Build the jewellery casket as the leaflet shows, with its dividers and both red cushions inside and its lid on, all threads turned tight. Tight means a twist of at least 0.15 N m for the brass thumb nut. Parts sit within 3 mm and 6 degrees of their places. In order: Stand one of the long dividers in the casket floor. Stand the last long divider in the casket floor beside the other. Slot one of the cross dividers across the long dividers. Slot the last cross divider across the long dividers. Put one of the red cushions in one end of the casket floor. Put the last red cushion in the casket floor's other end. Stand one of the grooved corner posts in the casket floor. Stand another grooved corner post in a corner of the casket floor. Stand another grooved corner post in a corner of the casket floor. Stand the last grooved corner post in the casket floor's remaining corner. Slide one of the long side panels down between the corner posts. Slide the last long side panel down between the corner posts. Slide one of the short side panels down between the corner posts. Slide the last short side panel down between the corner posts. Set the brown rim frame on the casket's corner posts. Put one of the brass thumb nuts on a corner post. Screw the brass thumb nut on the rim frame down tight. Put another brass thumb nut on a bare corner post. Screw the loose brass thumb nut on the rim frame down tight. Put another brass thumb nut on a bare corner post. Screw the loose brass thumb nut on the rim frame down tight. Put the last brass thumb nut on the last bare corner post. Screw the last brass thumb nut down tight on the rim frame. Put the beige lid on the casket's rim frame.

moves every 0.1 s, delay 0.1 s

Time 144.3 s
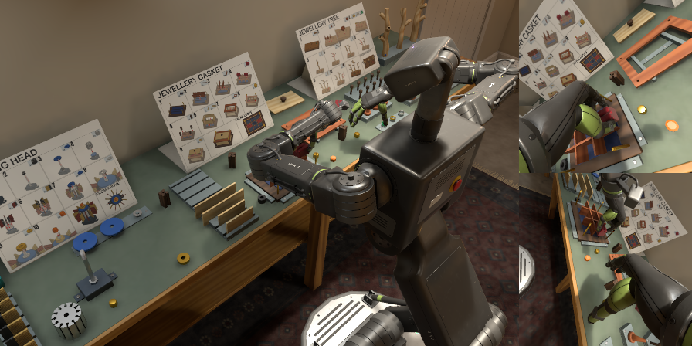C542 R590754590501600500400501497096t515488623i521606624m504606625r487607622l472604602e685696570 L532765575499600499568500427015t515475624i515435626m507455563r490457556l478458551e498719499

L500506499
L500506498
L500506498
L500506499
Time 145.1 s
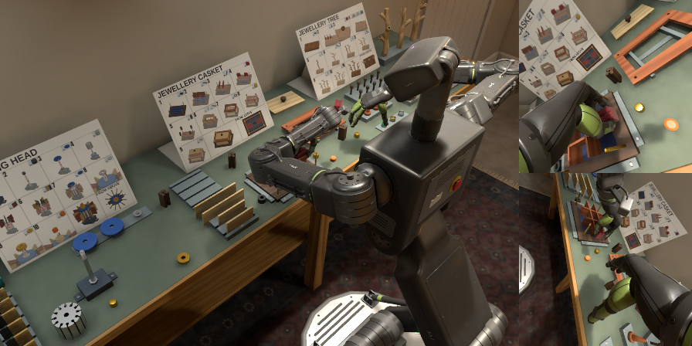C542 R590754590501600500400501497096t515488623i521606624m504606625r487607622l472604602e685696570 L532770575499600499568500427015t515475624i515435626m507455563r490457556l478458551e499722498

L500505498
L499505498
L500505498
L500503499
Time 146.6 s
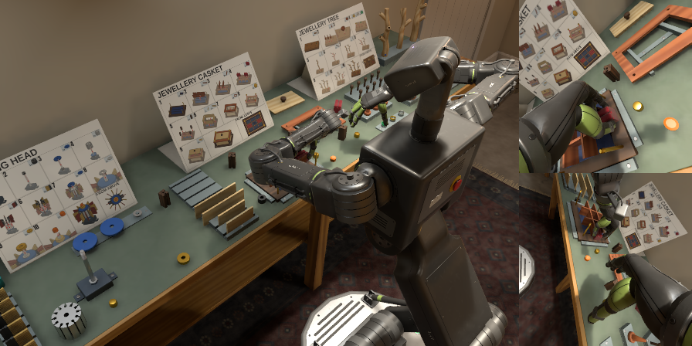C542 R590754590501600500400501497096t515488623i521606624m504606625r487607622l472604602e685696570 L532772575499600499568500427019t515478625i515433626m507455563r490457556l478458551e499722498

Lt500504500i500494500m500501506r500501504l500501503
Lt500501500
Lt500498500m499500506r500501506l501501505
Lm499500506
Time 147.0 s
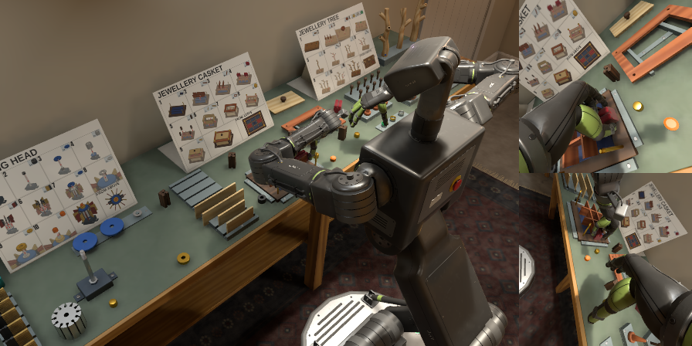C542 R590754590501600500400501497096t515488623i521606624m504606625r487607622l472604602e685696570 L532772575499600499568500427024t515481625i515427626m507456569r490459561l478460555e499722498

Li500501500r500501505l500500503
Lr500500502l500500502
Lr500500502l500500502
Lm500500501
L501501500499500501500
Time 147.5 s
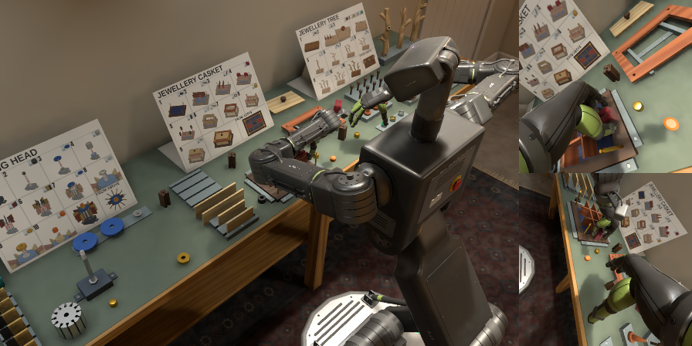C542 R590754590501600500400501497096t515488623i521606624m504606625r487607622l472604602e685696570 L532772575499600499568500427023t515479625i515427626m506456574r490460566l478460559e499722498

L504503503497500504500l501501501
L508504505495500506500
L511505507493501508500
L511505507493501508500
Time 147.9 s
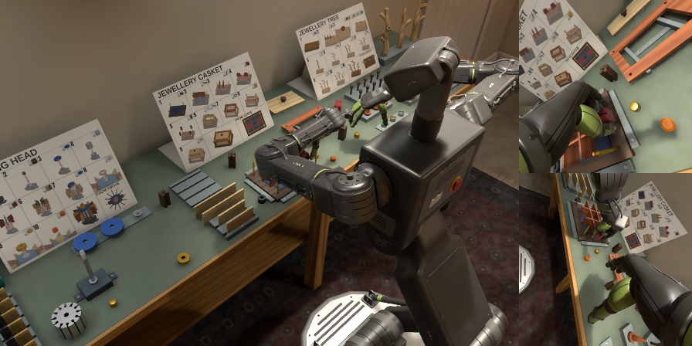C542 R590754590501600500400501497096t515488623i521606624m504606625r487607622l472604602e685696570 L535774578489599490567500426022t515479625i515427626m506456574r490460566l479461560e506721504

L509504504494500507500
L505502502497500504500
L502501500499500502500
hold
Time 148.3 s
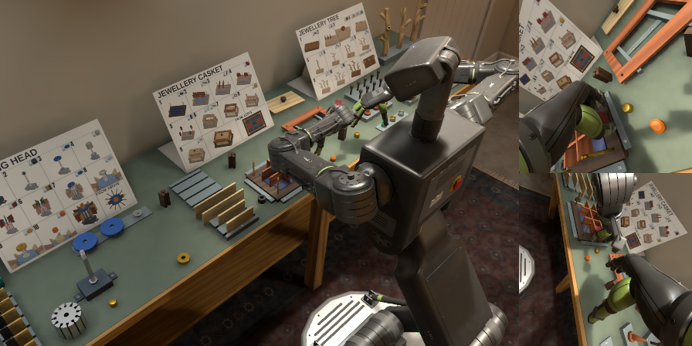C542 R590754590501600500400501497096t515488623i521606624m504606625r487607622l472604602e685696570 L537775579484598485568500426022t515479625i515427626m506456574r490460566l479461560e512720508

hold
hold
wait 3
Lt500495500i500507500
hold
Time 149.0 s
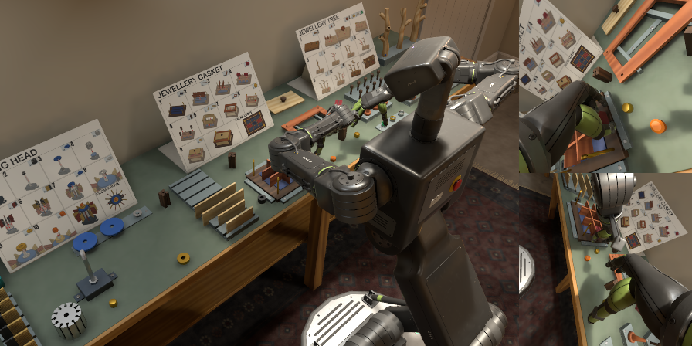C542 R590754590501600500400501497096t515488623i521606624m504606625r487607622l472604602e685696570 L537775579484598485568500426021t515478625i515428626m506456574r490460566l479461560e512720508

Lt500495500i500507500
Lt500495500i500507500
Lt500495500i501507500
Lt500495500i501507500
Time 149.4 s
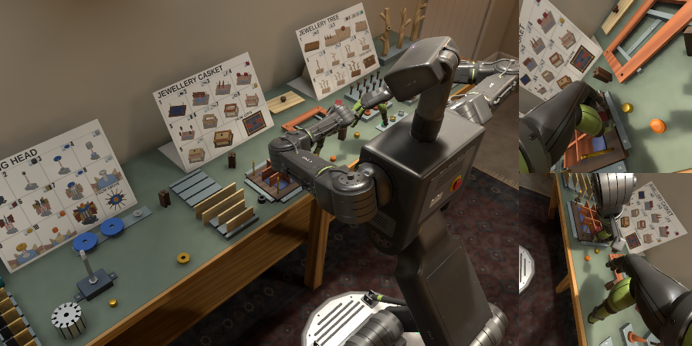C542 R590754590501600500400501497096t515488623i521606624m504606625r487607622l472604602e685696570 L537775579484598485568500426009t515471625i515438626m506456574r490460566l479461560e512720508

Lt500495500i501507500
Lt500495500i501507500
Lt500495500i501507499
Lt500495500
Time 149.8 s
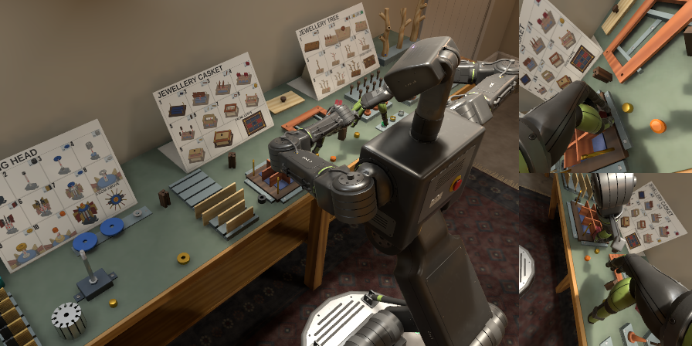C542 R590754590501600500400501497096t515488623i521606624m504606625r487607622l472604602e685696570 L537775579484598485568500426000t515466625i517446626m506456574r490460566l479461560e512720508

Lt500495500i500503499
Lt500495500
L497501497t500494500
L493501493500501500500t500496498i500503499
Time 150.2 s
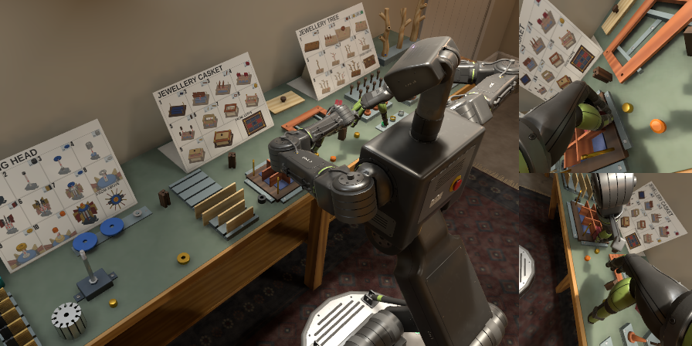C542 R590754590501600500400501497096t515488623i521606624m504606625r487607622l472604602e685696570 L536775578484598485568500426000t515461625i517448625m506456574r490460566l479461560e512720507

L489501490t500492497i501508498m500500497r500500498l500499498
L489500490t500495498i501506498r500500497l501500497
L492500491m500500497r500500497
L494500494m500500497r500500497l500500498
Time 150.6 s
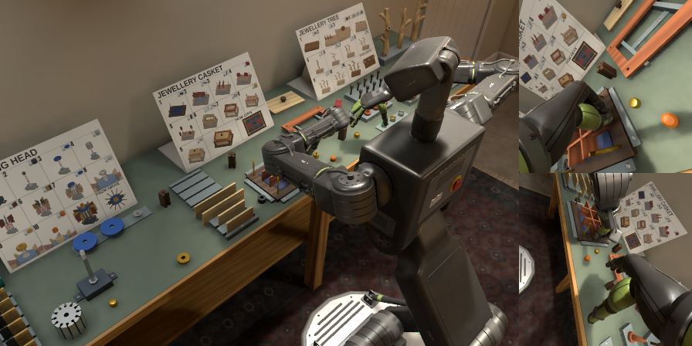C542 R590753590501600500400501497096t515488623i521606624m504606625r487607622l472604602e685696570 L532775575484598486567500426000t515460624i517449625m506456571r490460563l479461557e507721504

L496501496m500500497l500499498
Lt501496499i501504499r500499498
hold
L502500500
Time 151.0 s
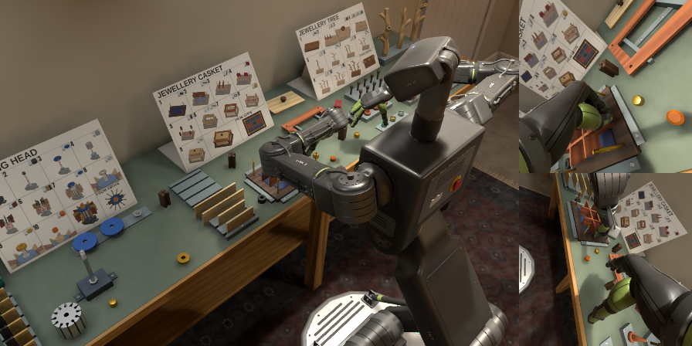C542 R590754590501600500400501497096t515488623i521606624m504606625r487607622l472604602e685696570 L531775574484598485567500426000t515460625i517449626m506456568r490459561l479460555e506721504

L504500502t500496498
L505500503
L504501503
L503501502
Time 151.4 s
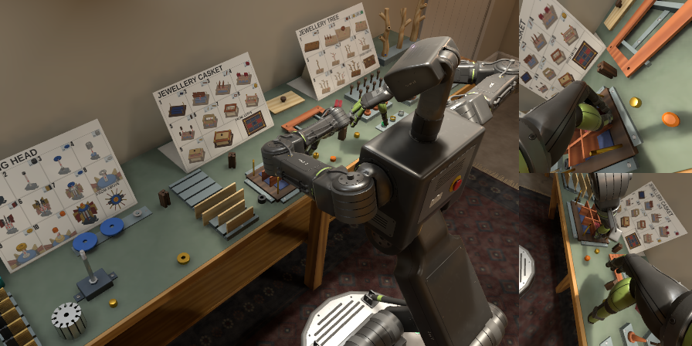C542 R590754590501600500400501497096t515488623i521606624m504606625r487607622l472604602e685696570 L533775576484598485567500426000t515461624i517449625m506456568r490459561l479460555e508721505

hold
Lt500496499
Li500503499
hold
hold
Li501503499
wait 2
Rm500499500
Ri498500500m500488501r500493501l500499501
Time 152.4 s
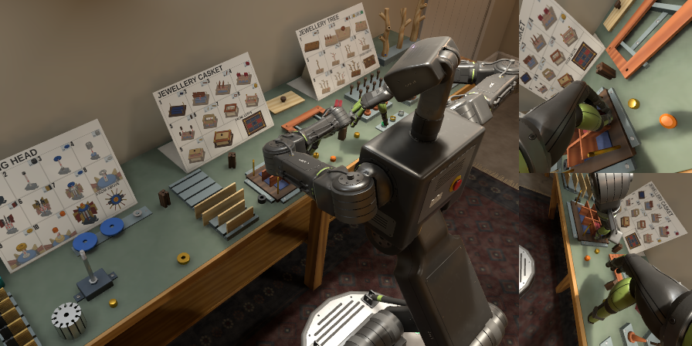C542 R590754590501600500400501497096t515488623i521606624m504606625r487607622l472604602e685696570 L533775576484598485567500426000t515461624i517449625m506456568r490459561l479460555e508721505

Ri496500500m500457488r500467498l502482507
Ri495500500m501442464r502439474l505451500
Rm502457455r502446453l507438474
Ri498500500m502481466r504470452l505457454
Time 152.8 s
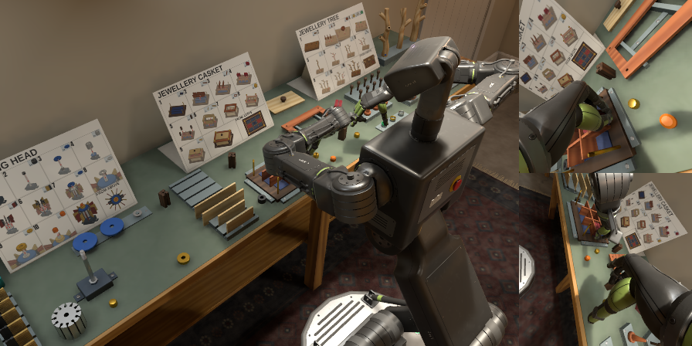C542 R590754590501600500400501497073t515488623i516605624m505548593r489546597l475554601e685696570 L533775576484598485567500426000t515461624i517449625m506456568r490459561l479460555e508721505

Rm501496486l503486462
Rm500498493r500499491l501500481
Rm500500495r500501495l501501493
R499498501t500510501i500490501 L500496499
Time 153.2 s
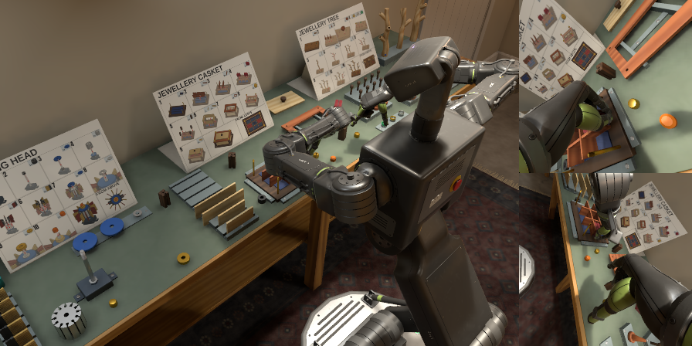C542 R590753590501600500400501497071t515488623i515605624m506544575r490540568l479539561e685696570 L533775576484598485567500426000t515461624i517449625m506456568r490459561l479460555e508721505

R498492506t500512501i500489501m500500499l500500498 L500486499e498488503
R495490516500501500500t500514501i500487501 L500473498501501500500t500497499
R492494529500503500500t500512500i500487500 L499461498501504499500
R489499540500504501500t500505500i500497500 L496458494500508498500
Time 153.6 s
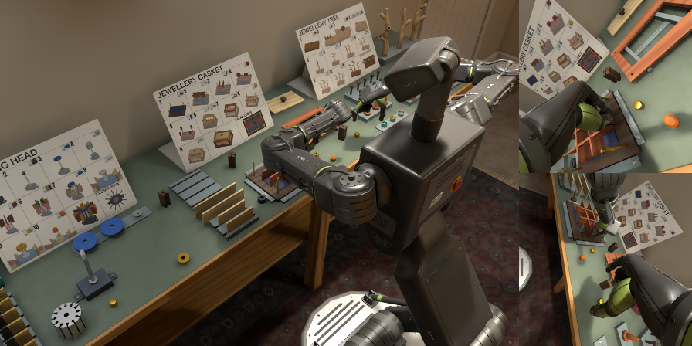C542 R588750597501600500400501499048t515503624i515589625m506544575r490540566l479539560e682700573 L534764576484598487565500424000t515461624i517449625m506456568r490459561l479460555e506715506

R488501546500505500500t500506500i500494500m500500499r500500498l500500499 L490462485500511497500
R487500548500506500500i500496500m501500500r500500499l501500500e473525518 L484472473501512497500e465485476
R487499548501506500500t500505500 L476486462501512497500e458493464
R488500548501505500500t500502500 L472497454501512497500e457499455
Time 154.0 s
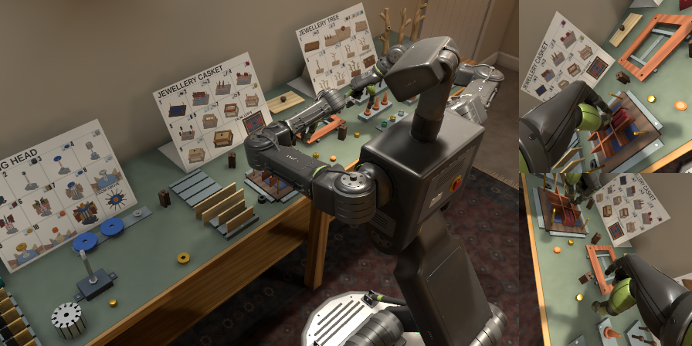C542 R582750619500600499400500507039t515509624i516583625m507544574r490540566l479539559e670710581 L527751566486599491551499414000t515461624i517449625m506456568r490459561l479460555e491710495

R487500549501505500500t500506500i500494500m500500498r500500499l500500499 L470501451500511496500e459501448
R487501548501506500500t500501500i500498500m499500500r500500501l499500500 L470502452500511496500e463500443
R488501549501506500500t500505500i500494500m499500499r500500499l500500499 L471502453501512497500e468500438
R489505546501506500500t500499500i500503500m500500501r500500501l500500501 L471502452501512497500e473497433
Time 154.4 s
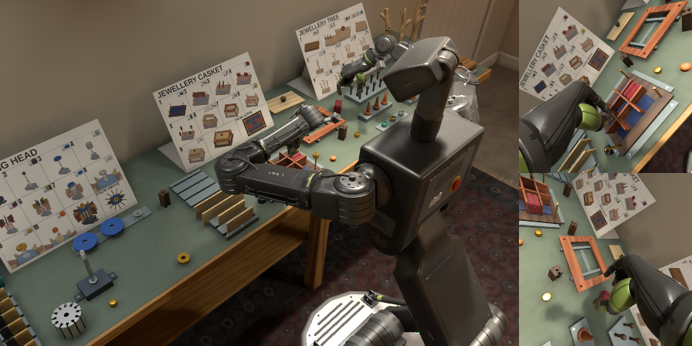C542 R576750640499600499401500515034t515513624i516579625m506544574r490540566l478539559e653715588 L514752546489599494535499406000t515461624i517449625m506456568r490459561l479460555e475710470

R490513540501506500500 L471501452500512497500
R493522529502505499500 L471501452500512497500
R497531514502504499500 L471501453501512497500
R500533504502504500500t500499500 L470501453501511497500
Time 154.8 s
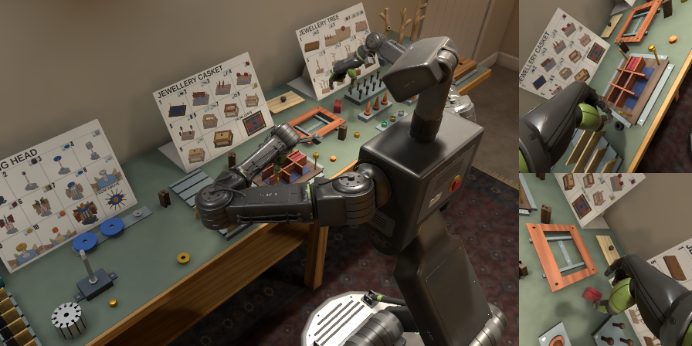C542 R573759653500600499402500522036t515512624i515582625m507544574r490540566l478539560e640717590 L502752526492600497517498402000t515461624i517449625m506456568r490459561l479460555e469709438

R501526500 L470501453501511497500
R501516499501502500500 L470501453501512496500
R501508499 L470501453501512497500
L471501455501511497500
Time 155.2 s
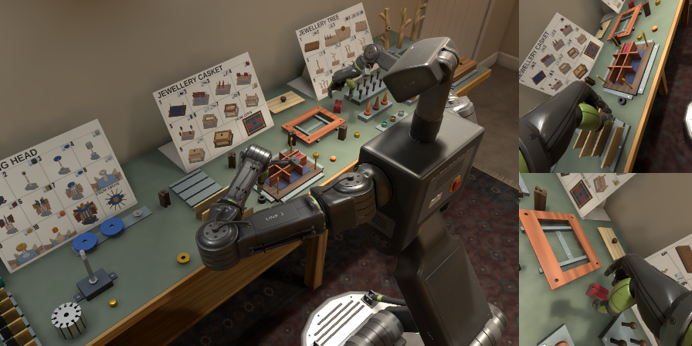C542 R573767653500600500403500525037t515511624i515582625m507544574r490540566l478539560e641720589 L488752503497600500498500400000t515461624i517449625m506456568r490459561l479460555e476703407

L474501460500510498500
L479502469500508498500
L487507479500506499500
L494508488
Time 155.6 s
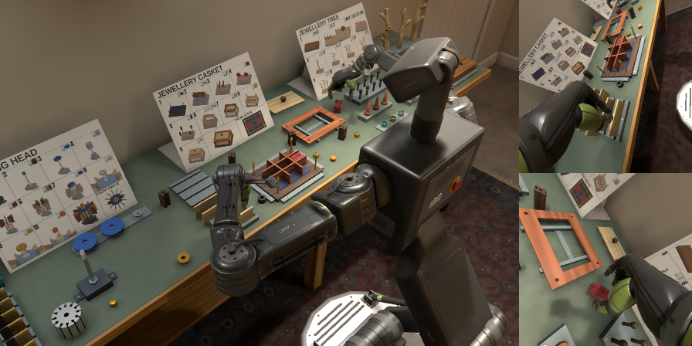C542 R573767653500600500403500525037t515511624i515582625m507544574r490540566l478539560e641720589 L481753491500600501487501401000t515461624i517449625m506456568r490459561l479460555e483699393

L498505495
hold
hold
hold
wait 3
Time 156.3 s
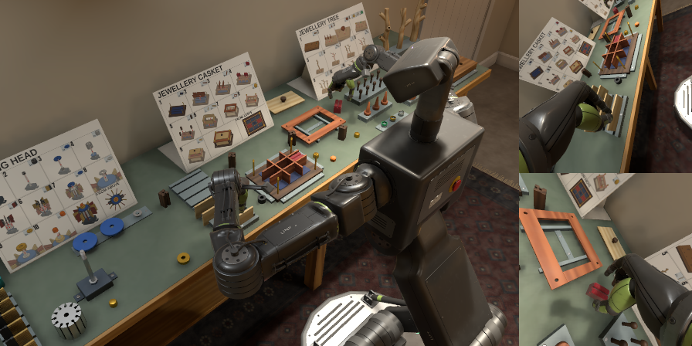C542 R573767653500600500403500525037t515511624i515582625m507544574r490540566l478539560e641720589 L480754491500600500487500401000t515461624i517449625m506456568r490459561l479460555e484699393

L501501500
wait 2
L501501499
hold
R500501499t500505500i500495500
R499505499 L495501494
R498510500500499500500i500495500 L489500489500501499500
